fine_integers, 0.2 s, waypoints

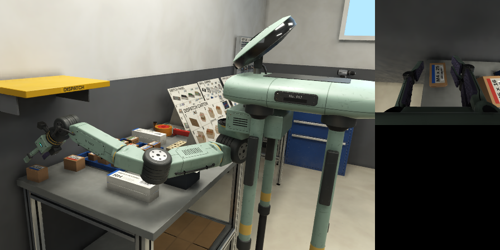R 902 398 101, 77 3 -64, 4 -100 0, 63. Base. Camera -152 1085 553, 46 -85 -26, -87 -49 4
90188,39753,10123,-28287,-622,-13252,6259,0,0,0

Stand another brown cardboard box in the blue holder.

90124,39634,8324,-28260,-677,-13201,6259,3,11,10
